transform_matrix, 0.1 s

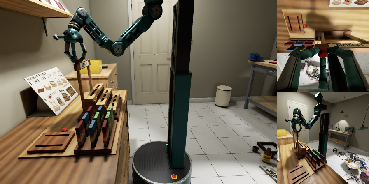R 515 265 375, 1 -1 -100, -44 -90 0, 25, tips 0 -20 152, 18 11 151, -18 10 152. Base. Camera 132 1127 472, 5 -95 -32, -100 -4 -3
matrix: 0.896 -0.444 0.013 0.515 -0.444 -0.896 -0.007 0.265 0.015 0.001 -1.000 0.375; gripper: 0.025; thumb: 0.000 -0.020 0.152; index: 0.018 0.011 0.151; middle: -0.018 0.010 0.152
base: 0.000 0.000 0.000

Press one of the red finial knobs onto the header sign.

matrix: 0.896 -0.444 0.013 0.515 -0.444 -0.896 -0.008 0.265 0.015 0.001 -1.000 0.372; gripper: 0.010; thumb: 0.000 -0.012 0.148; index: 0.008 0.002 0.146; middle: -0.009 0.002 0.147
